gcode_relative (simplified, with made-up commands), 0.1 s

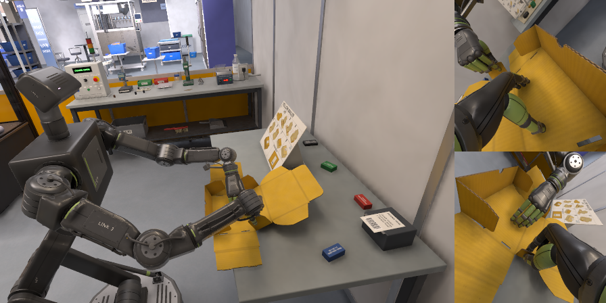R 619 -138 846, 26 6 -96, 6 100 8, 0, tips 15 35 124, 17 47 124, 7 44 68, -10 40 61, -21 39 55. L 575 17 795, 11 -3 -99, 11 99 -2, 96, tips 16 11 122, 21 -106 124, 4 -106 126, -13 -107 122, -28 -105 102. Base. Camera 440 -845 1530, 12 87 -47, 98 -18 -8

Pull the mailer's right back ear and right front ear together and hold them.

T2 G91 G1 X0.0 Y0.0 Z0.0 A0.0 B0.0 C0.0 S87.1
